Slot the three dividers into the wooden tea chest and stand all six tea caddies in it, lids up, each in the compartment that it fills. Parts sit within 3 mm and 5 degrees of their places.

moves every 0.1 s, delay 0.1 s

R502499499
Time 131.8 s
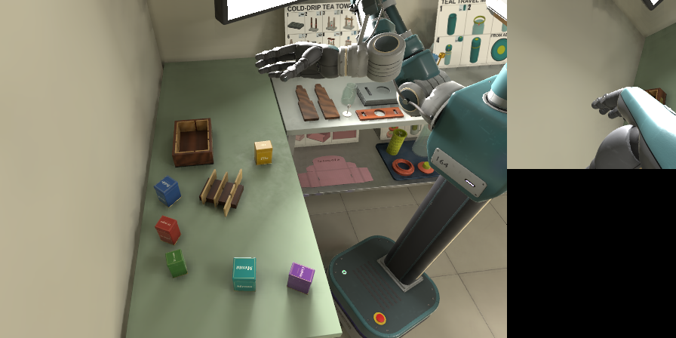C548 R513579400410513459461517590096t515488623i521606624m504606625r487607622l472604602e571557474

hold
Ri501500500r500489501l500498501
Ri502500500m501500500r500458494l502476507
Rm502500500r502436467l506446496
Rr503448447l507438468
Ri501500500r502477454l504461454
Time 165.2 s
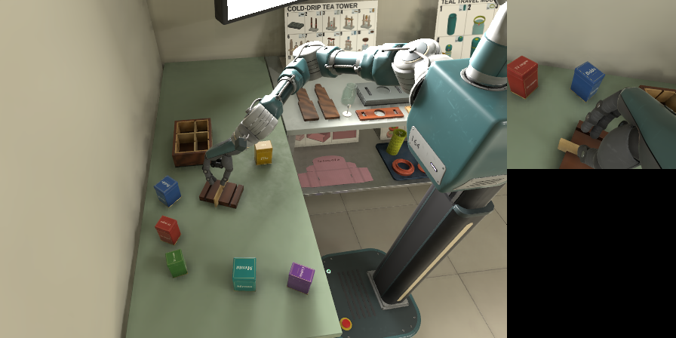C548 R476668398491594468404500528015t515532624i523562626m506561625r490540566l478539559e548620478

R501517500499499500500
R501521500
R501521500
R502519499
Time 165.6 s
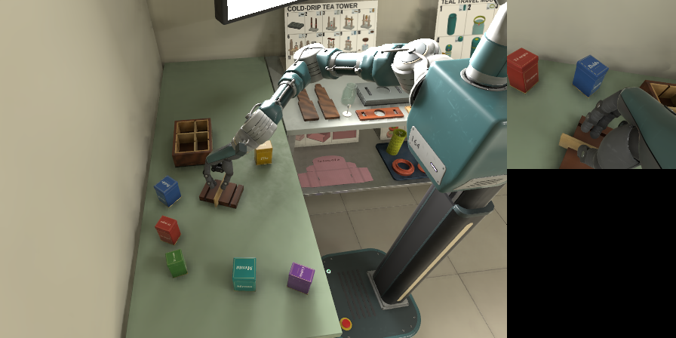C548 R476675398491594467404501527015t515532624i523562626m506561625r490540566l478539559e549623477

R502515499t500504500i500496500m500496500
R501508499t500505500i500495500m500495500
Rt500505500i500494500m500495500
Rt500505500i500494500m500495500
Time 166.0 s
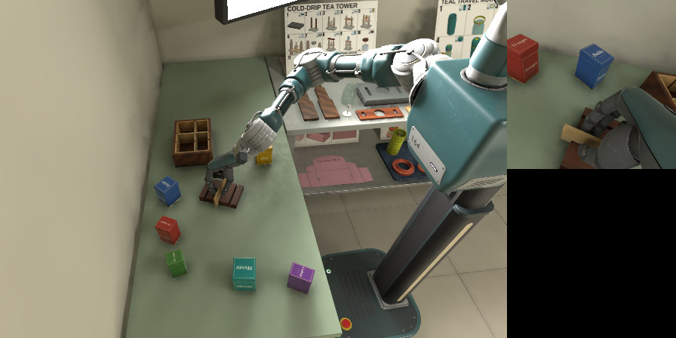C548 R476681398491594467404501527009t515535625i523559626m506559625r490540566l478539559e550625477

Rt500505500i500494500m500495500
Rt500505500i500494500m500495500
Rt500504498i500497498m500498498
Rt501510496i499496497m500497497r500500497l501500498
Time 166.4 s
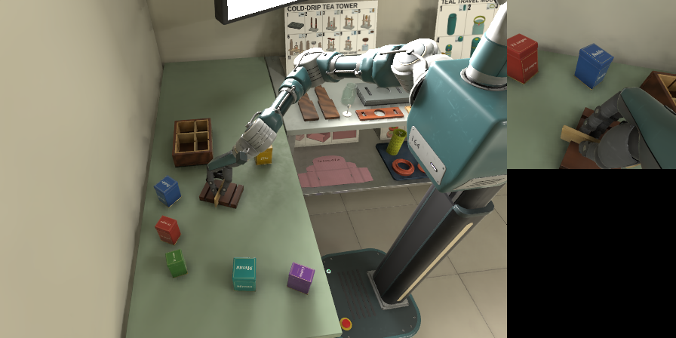C548 R475681398491594467404500527002t515537625i524554627m506555626r490540566l478539559e550625477

Rt502514494i498495496m500495496
Rr500500497l501501497
R501497499i498493498r500500497l501500497
R501489499m499494497r500500497
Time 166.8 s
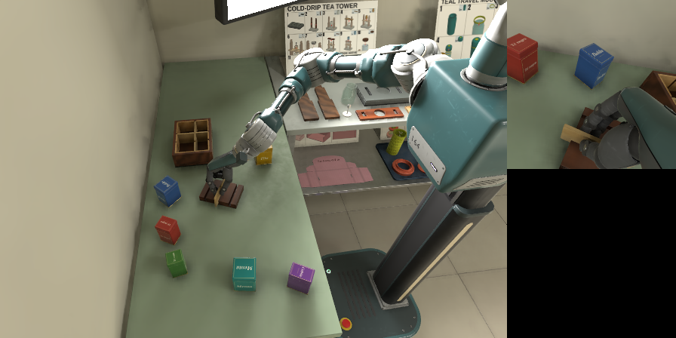C548 R476681398491594467404501527000t515539624i523555625m507555625r490540563l479540557e550625477

R500478501500501500500t501511496r500500497l500500498
R498465505500504500500e497485505
R493459512500508500500i499493497r500500497l500500498e496482505
R487462522500515500500e496484504
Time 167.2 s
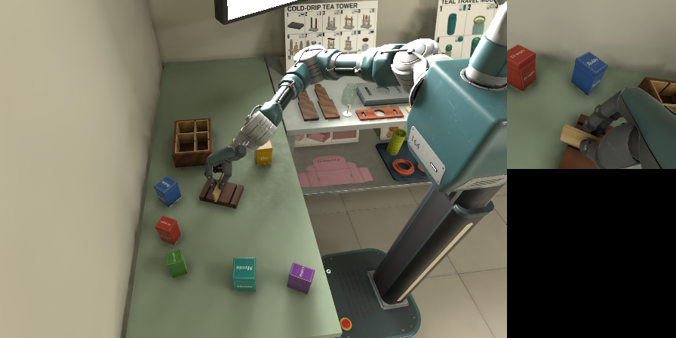C548 R475670400490594467405500531000t515539624i523554626m506555625r490540560l479540554e549619478

R483473531501521500500r500501497l500501498
R480485535501524500500
R479495536500525500500
R479500536500525500500r499501499l500501499
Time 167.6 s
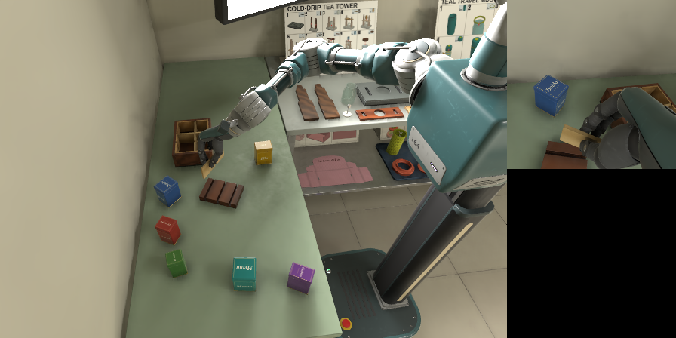C548 R467661413481594472418501557000t515539624i524554625m506555625r491541557l479541552e547617478

R480502536500525500500
R479502535501525500500e491501491
R479503535501525500500t502512496r500502499e488500489
R479503535501525500500
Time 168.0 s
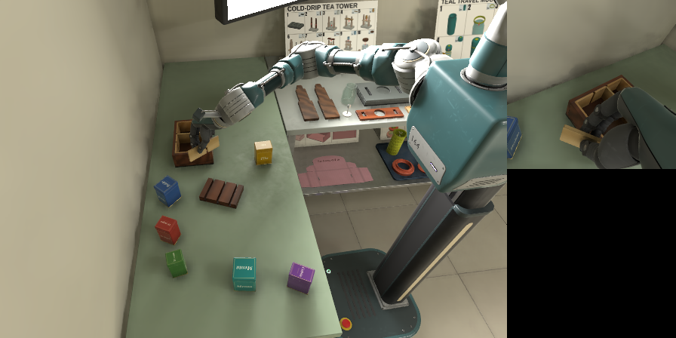C548 R457662428473594480444501583000t515539624i524554625m506555625r490541556l478542551e544618475

R480502535501525500500
R481501533501523500500
R484501528501520501500
R488501521501515501500
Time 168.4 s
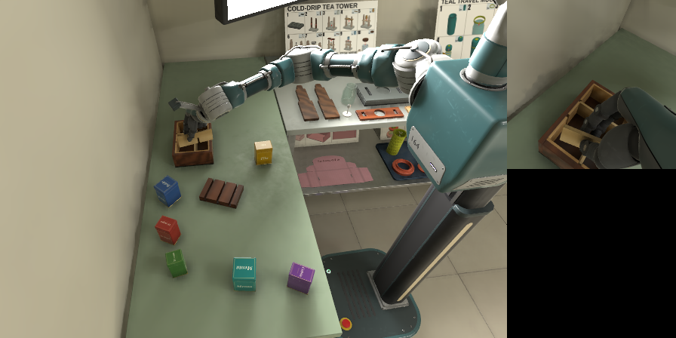C548 R449663442469594489471501596000t515539624i524554625m506555625r490543556l478542551e540619470

R492501514500510500500
R497500507500505500500
hold
hold
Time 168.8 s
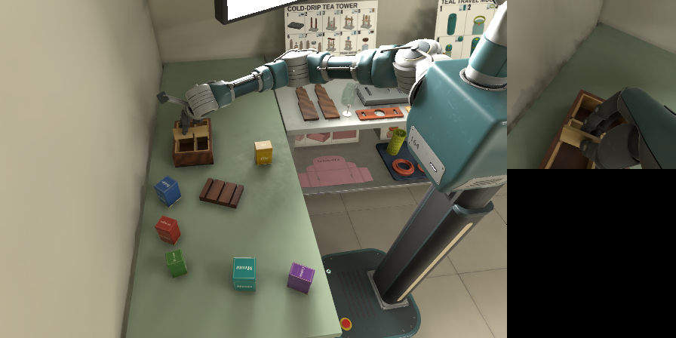C548 R444663449467594494487501599000t515539624i524554625m506555625r490543556l478542551e537619467

hold
R501500499501501500500
R500501498502502497500
R499502498503502495500
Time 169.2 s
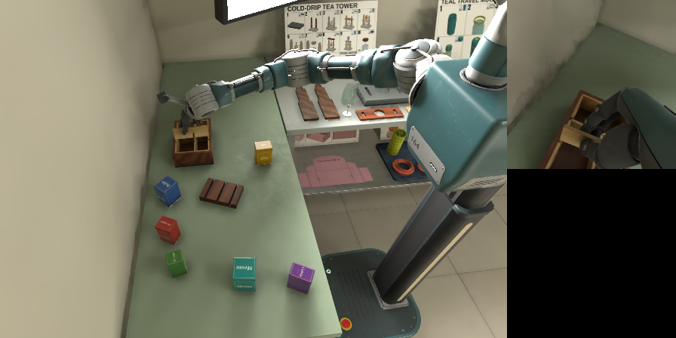C548 R445664449467594496488500599000t515539624i524554625m506555625r490543556l478542551e536619465

R499502498503502495500
R500503499502502496500
R501504499
R501504499
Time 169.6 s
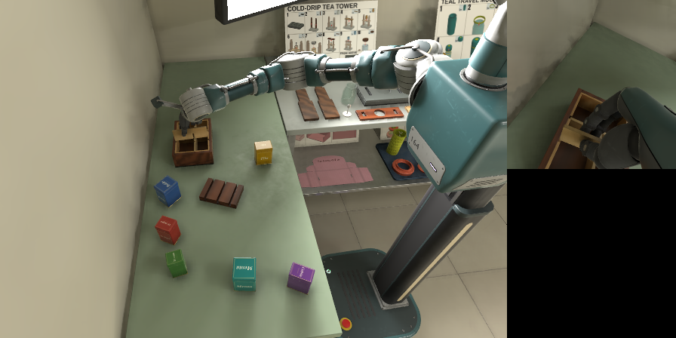C548 R444665448473596499490498600000t515539624i524554625m506555625r490543556l478542551e534619462

R502504499500499500500
R501504499
R500502500
R499501499500500501500
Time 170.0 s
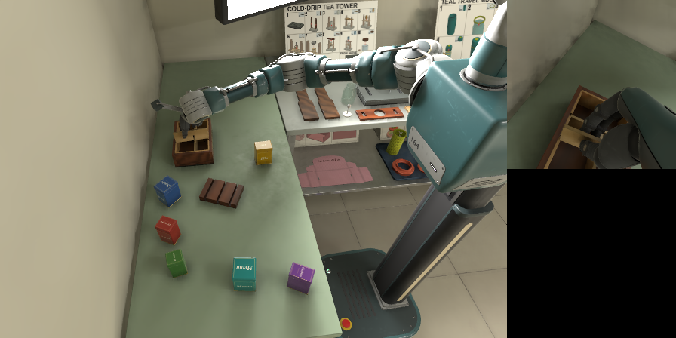C548 R444667449474597499490498599000t515539624i524554625m506555625r490543556l478542551e534620462

R501500499500500503500
R503501499500500504500
R503501500500500504500
R502500499500501503500
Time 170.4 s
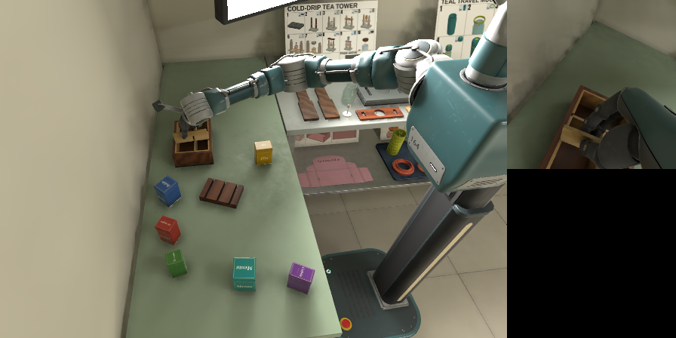C548 R444668449471596499490498599000t515539624i524554625m506555625r490543556l478542551e535621463

R502500499500501502500
R502500498500501502500e500498501
R503501499500500502500
R502501500
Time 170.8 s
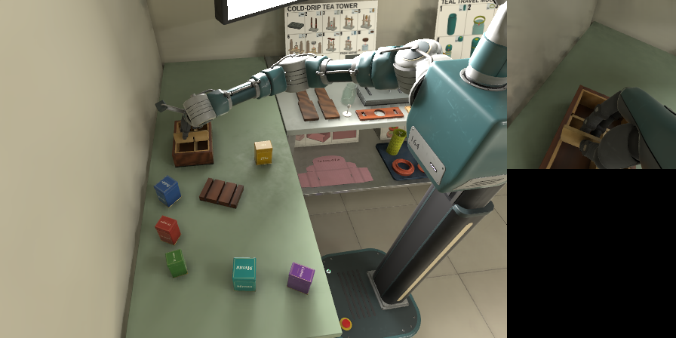C548 R444668448468595499491498600000t515539624i524554625m506555625r490543556l478542551e535621463

R502501500
hold
hold
hold
R501501500499500500500
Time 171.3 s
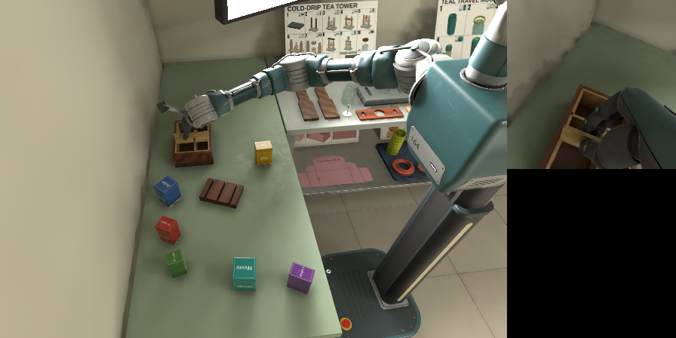C548 R444669449467594499491498600000t515539624i524554625m506555625r490543556l478542551e536621464

R502503500
R502504500
R501504499
R501505499
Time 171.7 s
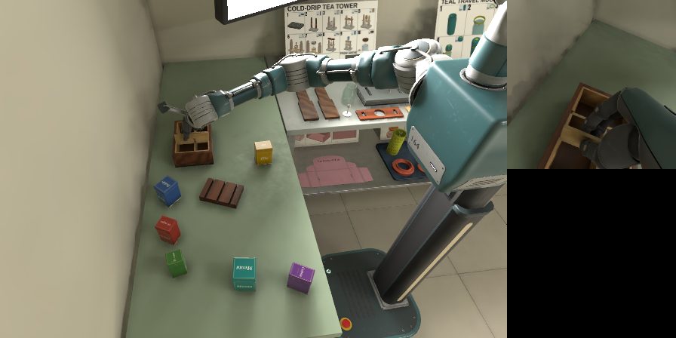C548 R445670449467594498491499600000t515539624i524554625m506555625r490543556l478542551e536621464

R501505499
R501505499
R501505499
R502505499
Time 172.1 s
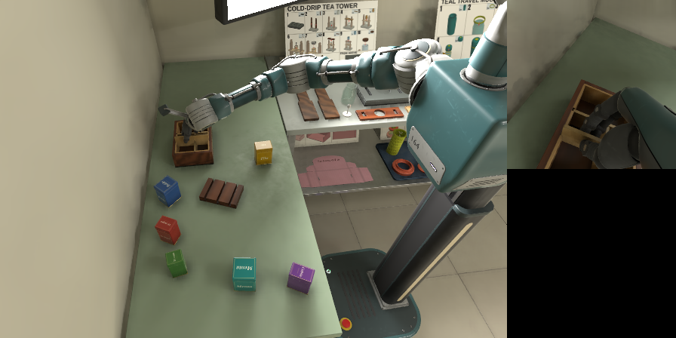C548 R444673449467594498491498600000t515539624i524554625m506555625r490543556l478542551e536623463

R502504499
R502504499
R501505499
R501505499
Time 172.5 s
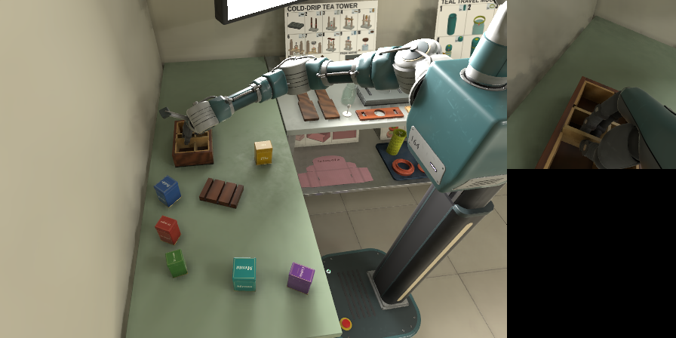C548 R444675449467594498491498600000t515539624i524554625m506555625r490543556l478542551e536624463

R501505499
R501504499
R501505499
R501505499
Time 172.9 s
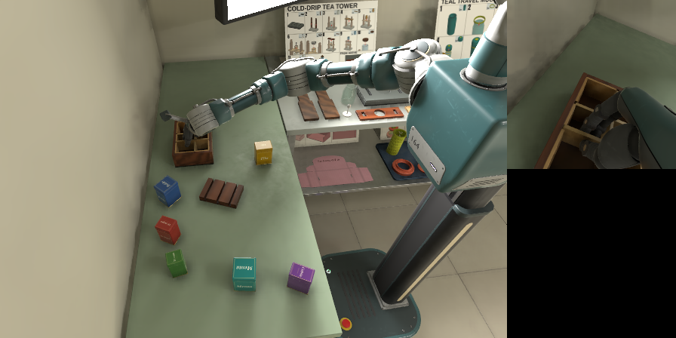C548 R444677449467594498491498600000t515539624i524554625m506555625r490543556l478542551e537624463

R502505499
R502503499
hold
R501499499
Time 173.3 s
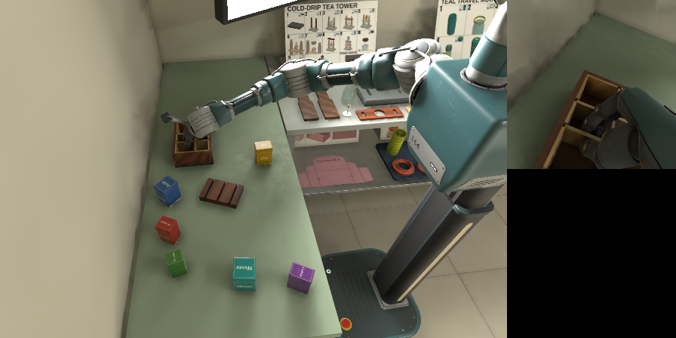C548 R444679449467594498491498600000t515539624i524554625m506555625r490543556l478542551e537625462

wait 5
Rt501507498i499496499m500497499
Rt500501500i500499500m500499500
Rt500499500i500501500m500501500
Rt500499500i500501500m500501500
Rt500498500i500502500m500502500
Rt500497500i500503500m500503500
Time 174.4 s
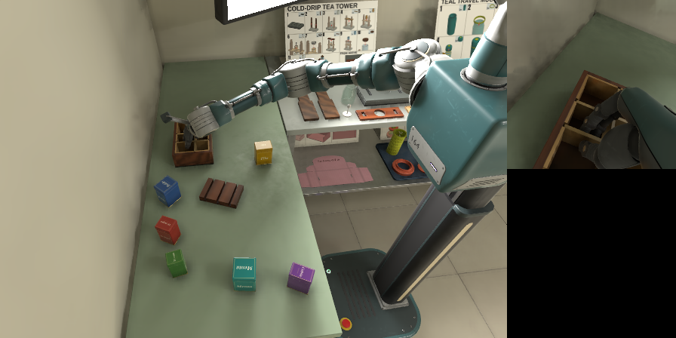C548 R444679449467594498491498600004t515537624i524556626m507556625r490543556l478542551e537625462

Rt500495500i500506500m500505500r500498502l500499501
Rr500499504l501497503
Ri500503500r500497505l501498505
Rr500499506l500499503
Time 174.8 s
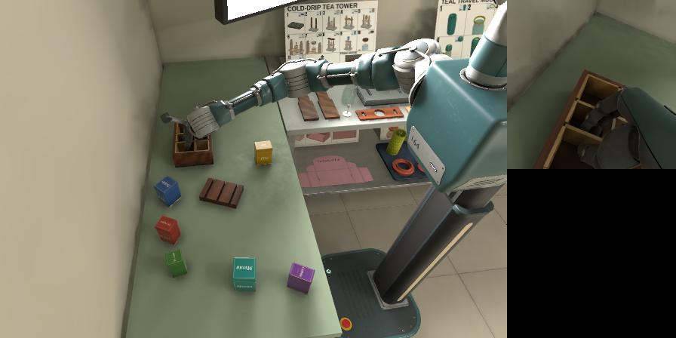C548 R444679448467594498491498600013t515533624i524561626m507561625r490541558l479539553e537625462

R501496500l500500502
R501487500r500500504l500500502
R501474498500499500500
R501461495500498500500r500500502
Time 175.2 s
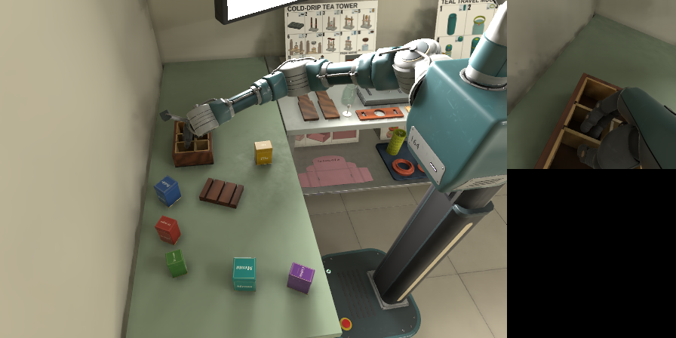C548 R444676449467594498491498600014t515532624i524562626m507562625r490540564l478539557e537624463

R502455488500495498500t500495500i500504500m500504500l500500502
R502460474501488495500t500490500i500510500m500510500r500500501
R503472460502481493500t500485500i500515500m500515500e491487495
R503487451502477492500t500483500i500517500m500517500l501500501e489492490
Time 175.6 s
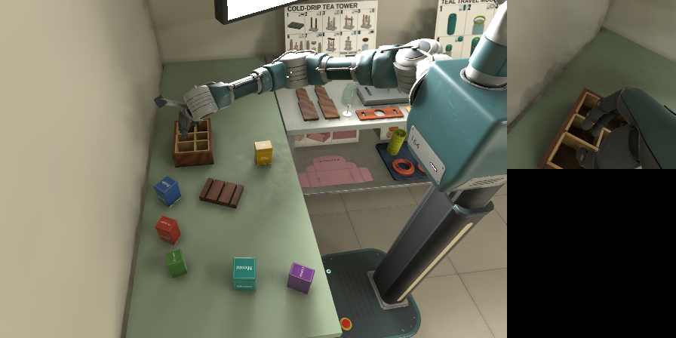C548 R445659439473596495474498597032t515524624i524570626m507571625r490540566l478539559e534618463

R503496449503476491500t500487500e489496486
R503501448504476491500e488499482
R503501448504476492500
R504502448505476492500i500501500
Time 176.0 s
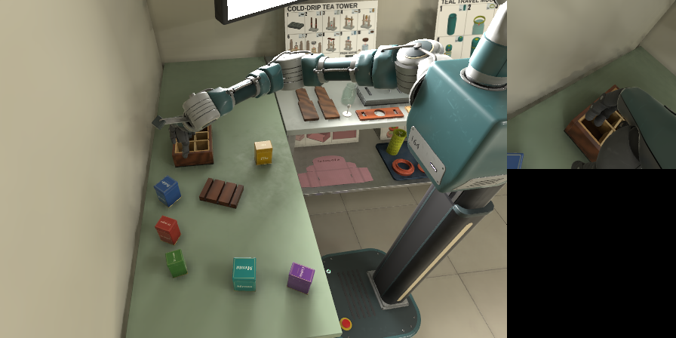C548 R447658420486599493447498584056t515511624i524582626m507582625r490540566l479539559e531617459

R504501448506476493500
R504502447506476494500
R504502447506476494500e487496473
R505502447507476495500e487494472
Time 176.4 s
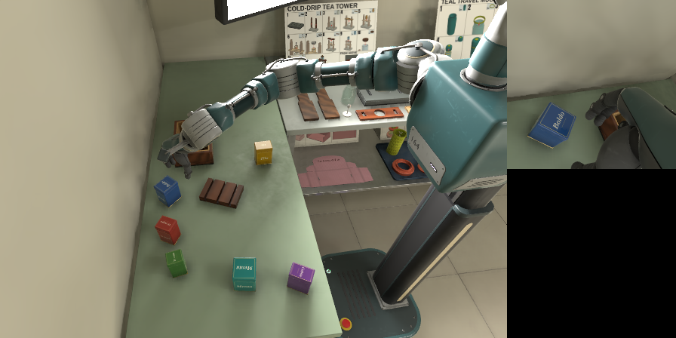C548 R449659399498600499421499561057t515511624i524582626m507582625r490540566l479539559e526617449

R505501447508476495500
R505502447508476496500
R505502446508476497500
R506502447509476498500
